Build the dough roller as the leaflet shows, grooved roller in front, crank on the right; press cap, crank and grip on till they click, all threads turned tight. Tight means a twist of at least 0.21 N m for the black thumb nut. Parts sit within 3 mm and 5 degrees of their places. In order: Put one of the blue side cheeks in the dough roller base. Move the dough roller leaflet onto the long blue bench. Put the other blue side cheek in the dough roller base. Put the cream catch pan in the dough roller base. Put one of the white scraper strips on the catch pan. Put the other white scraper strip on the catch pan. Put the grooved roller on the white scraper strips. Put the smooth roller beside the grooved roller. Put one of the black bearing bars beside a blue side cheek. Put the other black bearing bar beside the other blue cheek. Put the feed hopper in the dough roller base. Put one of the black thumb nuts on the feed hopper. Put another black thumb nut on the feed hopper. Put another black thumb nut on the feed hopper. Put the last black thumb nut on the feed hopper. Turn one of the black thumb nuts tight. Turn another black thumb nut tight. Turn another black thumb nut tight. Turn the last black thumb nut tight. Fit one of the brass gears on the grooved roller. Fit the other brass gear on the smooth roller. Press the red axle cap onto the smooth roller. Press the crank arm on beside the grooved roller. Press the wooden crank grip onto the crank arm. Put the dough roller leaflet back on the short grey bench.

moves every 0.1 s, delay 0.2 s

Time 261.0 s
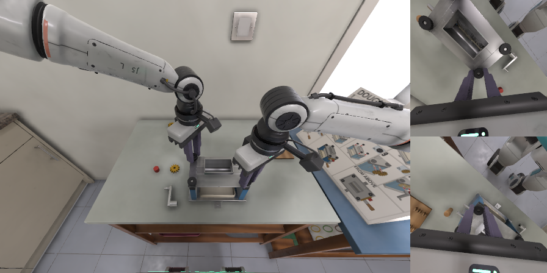C546 R530602296500600500405500468026e604544285 L487601318500600501425500433026e427500289 E500546

R500500500500558500500e500498500 L500499500500558501500
R500500500500558499500 L500499500500558501500
R500500500500558500500 L500499500500558501500e495509503
R500500500500558500500 L500499500500558501500
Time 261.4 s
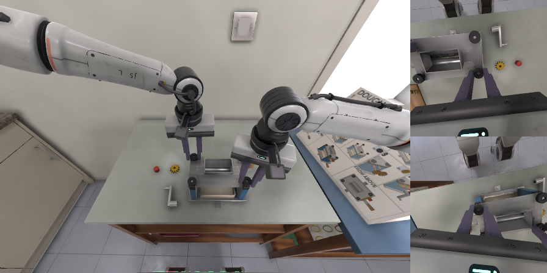C546 R530602296500600500415500553026e604544285 L487601318500600501401500517026e422507291 E500546

R500500500500558499500 L500499500501558502500
R500500500500558500500 L500499500501558502500
R500500500500558500500 L500499500501558501500e497507502
R500500500500558500500 L500499500501558501500
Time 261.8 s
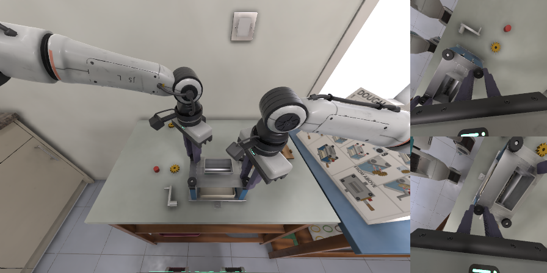C546 R530602296500600500488500599026e603545285 L487601318500600502451499587026e420512292 E500546

R500500500500558500500e501498500 L500499500501558501500
R500500500500558500500 L500499500501558501500
R500500500500558500500 L500499500501558501500
R500500500500558500500 L500499500501558501500e498505501
